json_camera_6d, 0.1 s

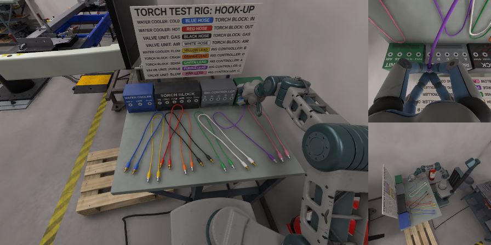R 305 -141 795, -7 -5 100, -76 -65 -9, 11, tips 0 -20 155, 18 0 155, 0 10 151, -10 0 151. Base. Head -6 49. Camera 687, 0 -66 -75
{"arm": {"position": [0.305, -0.141, 0.795], "rotation": [-0.652, 0.758, -0.005, -0.755, -0.650, -0.088], "gripper": 0.011, "thumb": [0.000, -0.020, 0.155], "index": [0.018, 0.000, 0.155], "middle": [0.000, 0.010, 0.151], "ring": [-0.010, 0.000, 0.151]}, "base": [0.000, 0.000, 0.000], "head": [-0.100, 0.849]}

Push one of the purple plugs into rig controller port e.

{"arm": {"position": [0.305, -0.139, 0.802], "rotation": [-0.652, 0.758, -0.005, -0.755, -0.650, -0.088], "gripper": 0.000, "thumb": [-0.001, -0.011, 0.151], "index": [0.003, -0.004, 0.146], "middle": [0.000, 0.004, 0.147], "ring": [-0.004, 0.000, 0.147]}, "base": [0.000, 0.000, 0.000], "head": [-0.101, 0.849]}
